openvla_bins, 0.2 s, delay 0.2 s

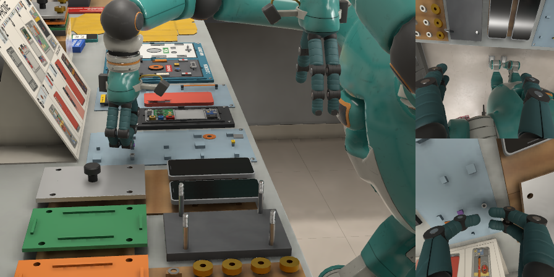R -152 10 1294, -1 92 38, -17 38 -91, 13, tips 0 -16 129, 12 14 131, -12 14 130. L 159 -76 1050, -1 92 38, -11 -38 92, 126, tips 0 75 145, 12 -74 147, -12 -74 147. Base. Camera 526, 1 -93 -38

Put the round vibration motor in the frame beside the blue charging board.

130 133 129 128 128 128 25 128 128 128 128 128 128 128 128 128 128 128 128 128 128 128 255 128 128 128 128 128 128 128 128 128 128 128 128
